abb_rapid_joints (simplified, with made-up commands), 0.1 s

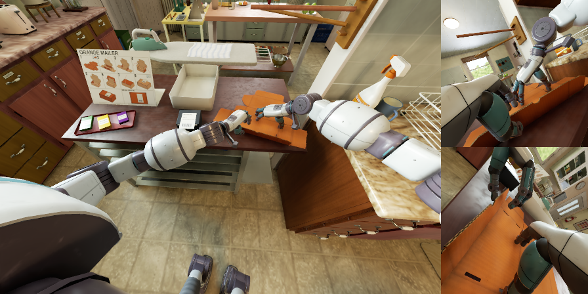R joints 88 35 -82 81 82 -39 -45, 832 -54 21, 34 -3 -94, 19 98 3, 119, tips 22 -14 151, 30 124 155, 6 130 155. L joints 45 40 -46 114 1 -41 56, 717 67 59, 47 -29 -83, -82 20 -53, 37, tips 21 -29 153, 30 -86 154, 6 -87 154. Torso joints 490. Base. Head 18 55. Camera 173 23 625, 55 18 -82, 31 -95 0
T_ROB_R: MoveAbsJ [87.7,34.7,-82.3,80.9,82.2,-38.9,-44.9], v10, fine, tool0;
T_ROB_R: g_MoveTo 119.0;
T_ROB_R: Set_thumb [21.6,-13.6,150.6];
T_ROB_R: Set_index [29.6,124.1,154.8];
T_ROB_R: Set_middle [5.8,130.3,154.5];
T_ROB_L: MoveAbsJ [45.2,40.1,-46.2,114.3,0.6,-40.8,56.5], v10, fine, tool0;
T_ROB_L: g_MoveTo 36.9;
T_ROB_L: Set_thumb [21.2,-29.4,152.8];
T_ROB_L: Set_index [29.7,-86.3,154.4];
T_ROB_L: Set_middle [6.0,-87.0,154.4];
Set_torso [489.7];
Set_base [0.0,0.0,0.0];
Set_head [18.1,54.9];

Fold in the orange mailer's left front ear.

T_ROB_R: MoveAbsJ [86.7,33.9,-82.6,78.7,83.7,-38.8,-48.3], v200, fine, tool0;
T_ROB_R: g_MoveTo 105.2;
T_ROB_R: Set_thumb [25.7,-9.4,151.6];
T_ROB_R: Set_index [35.6,112.0,158.0];
T_ROB_R: Set_middle [5.7,130.2,154.5];
T_ROB_L: MoveAbsJ [45.7,40.0,-46.4,113.9,1.0,-40.8,56.3], v50, fine, tool0;
T_ROB_L: g_MoveTo 37.1;
T_ROB_L: Set_thumb [21.4,-29.3,152.8];
T_ROB_L: Set_index [30.1,-86.6,154.5];
T_ROB_L: Set_middle [6.0,-87.2,154.5];
Set_torso [488.1];
Set_base [0.0,-0.1,0.0];
